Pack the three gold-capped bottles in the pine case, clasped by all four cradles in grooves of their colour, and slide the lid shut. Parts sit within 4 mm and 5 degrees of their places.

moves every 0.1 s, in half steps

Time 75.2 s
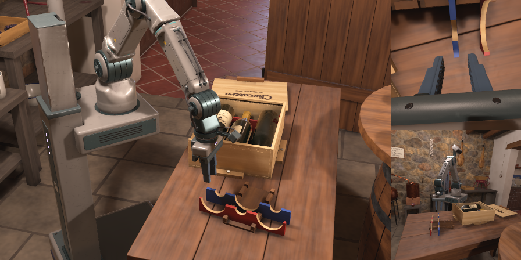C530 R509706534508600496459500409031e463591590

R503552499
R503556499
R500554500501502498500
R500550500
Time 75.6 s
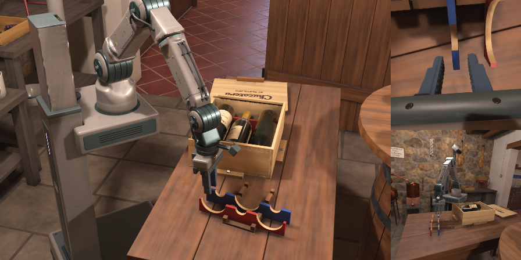C530 R509717534508600496458500409031e466596586

R501544498
R502536501
R503520499
hold
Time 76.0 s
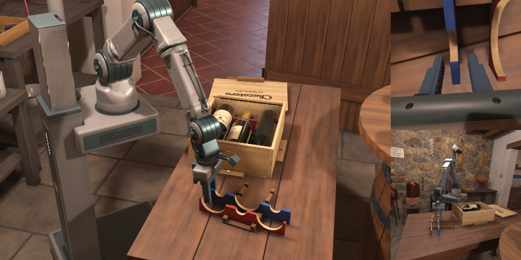C530 R510724534508600497458500409031e468600583

hold
R499498502500500500469
hold
hold
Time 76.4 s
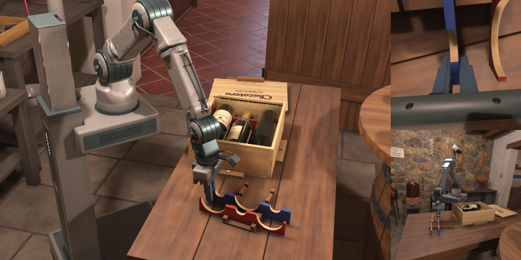C530 R510724534508600497458500409008e468600583

R500500500
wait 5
R500502500
hold
hold
R500478500499500502500
R500454500
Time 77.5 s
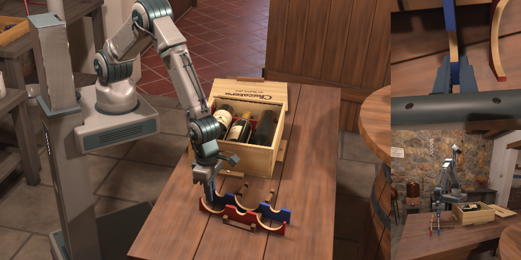C530 R510724534508600497458500409008e468600583

R502426501
R497412501500498500500
R496396500502494505500
R490390502505490512500
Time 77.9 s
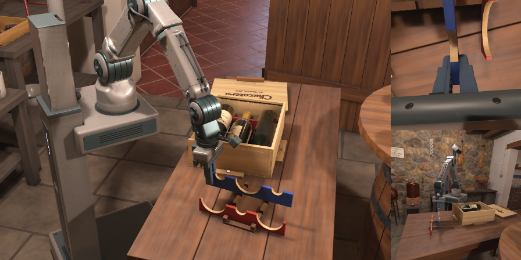C530 R509706534507600497459500409008e464591590

R487396503508484520500
R483412503511478528500e498490513
R481428502511476532500
R481438502508474533500
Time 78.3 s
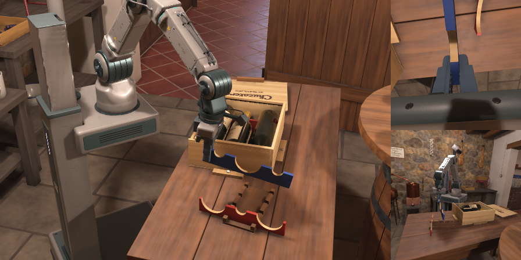C530 R506687534490599503472500404008e463588594

R479446503506474532500
R479452503505476531500
R478458500504476533500
R479462498504476533500
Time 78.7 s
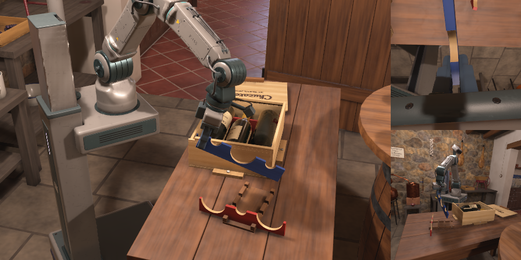C530 R502677535467594503489499401008e467590595

R480464499502474532500
R479466498500474531500
R479468498498476532500
R479472497497476534500
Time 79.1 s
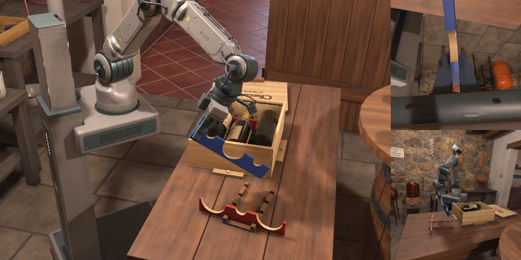C530 R497670534447585496507500400008e471591597

R482474496495476533500
R481476497495474533500
R481476497493474532500
R482478496491476531500
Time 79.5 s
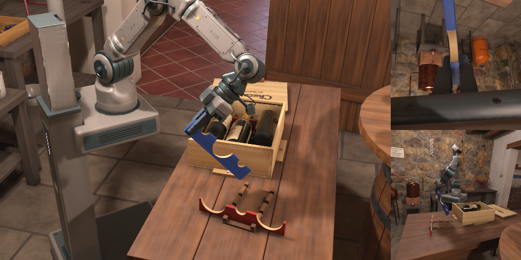C530 R494665534431570482525500403008e475591601

R485480495489476530500
R483482494489476530500
R483484494488474530500
R485486495486474529500
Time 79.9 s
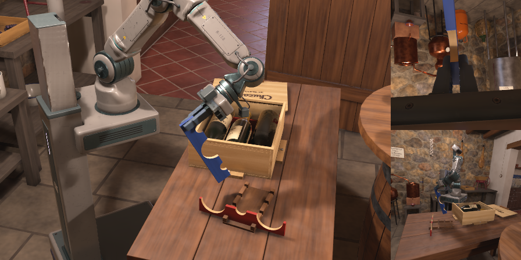C530 R491662533423555467539500408008e477590605

R487488496486474529500
R487490496484476528500
R489494495482476527500e506500514
R491496496482476527500
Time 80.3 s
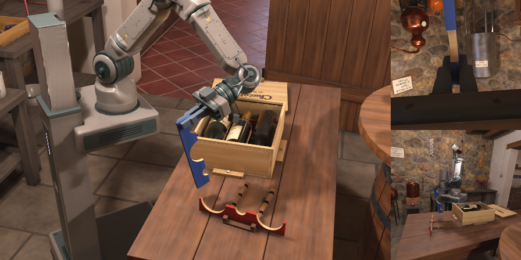C530 R488660532421534449555500416008e479590609

R492502494481476524500
R494506495482476522500
R495514497485482517500
R496516498489488513500
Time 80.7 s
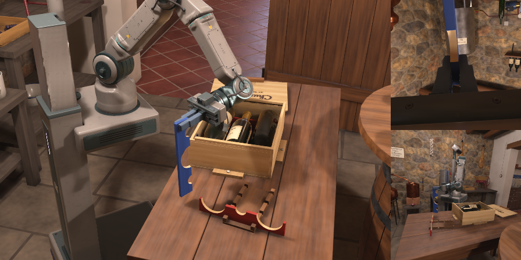C530 R487660530427514433568500426008e482591612

R498512499495494506500
hold
hold
R500500500500500500500
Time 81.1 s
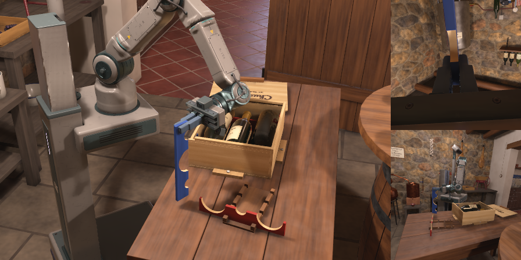C530 R486662530429509430571500429008e483592612

hold
R500506500
R498516499
R498524499
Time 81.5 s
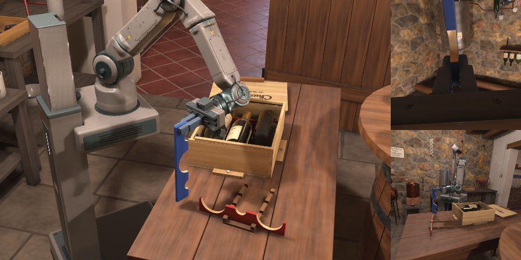C530 R486663530429509430571500429008e484593611

R500524500
R500520500
R500514500
R500508500
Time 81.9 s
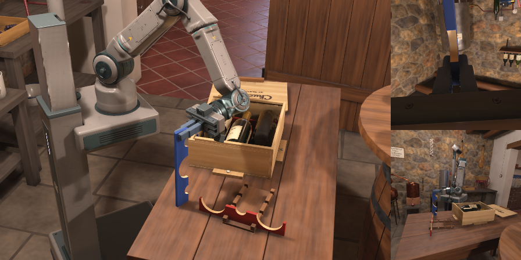C530 R486668530429508430571500429008e486595610

hold
R500506500500500500516
hold
R500502500
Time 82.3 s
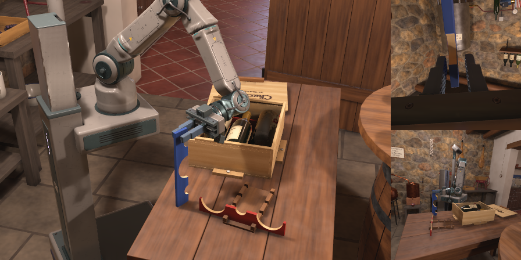C530 R486668530429509430571500429024e486596610

hold
R500498500504500497500
R502500501509500491500
R499500502515500483500
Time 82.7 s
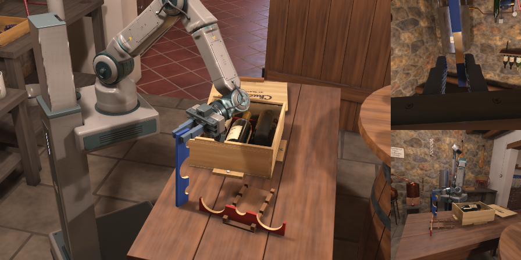C530 R486668530430512430571500429024e485594610

R499500502523500476500
R500500500527500473500
R504502502529500472500
R504504502529500472500
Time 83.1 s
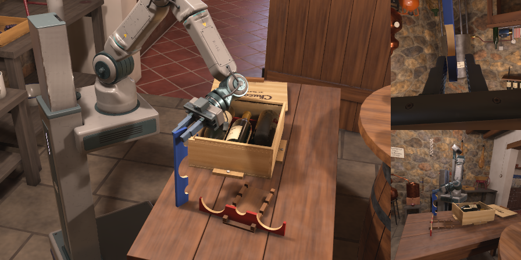C530 R486668530433532433571500429024e476587611

R502504501530500470500
R499502502528500469500
R501502503528500469500
R504502502528500471500
